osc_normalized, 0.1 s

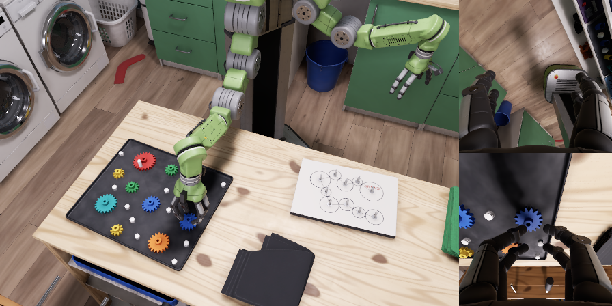R 421 -627 68, 15 -21 -97, 80 60 0, 26, tips 18 -21 147, 18 21 147, -18 21 147, -18 -21 147. L 397 349 97, 0 0 -100, 0 -100 0, 126, tips 18 74 147, 18 -74 147, -18 -74 147, -18 74 147. Base. Camera 1037 -808 1148, -55 30 -78, 52 85 -4

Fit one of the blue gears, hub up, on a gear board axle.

[-0.003, -0.014, -0.003, 0.000, 0.000, 0.000, 0.58, 0.000, 0.000, 0.000, 0.000, 0.000, 0.000, 0.000, 0.000, 0.000, 0.000, 0.000, 0.000, 0.000, 0.000, 0.000, 0.000, 0.000, 0.000, -1.00, 0.000, 0.000, 0.000, 0.000, 0.000, 0.000, 0.000, 0.000, 0.000, 0.000, 0.000, 0.000, 0.000, 0.000, 0.000]
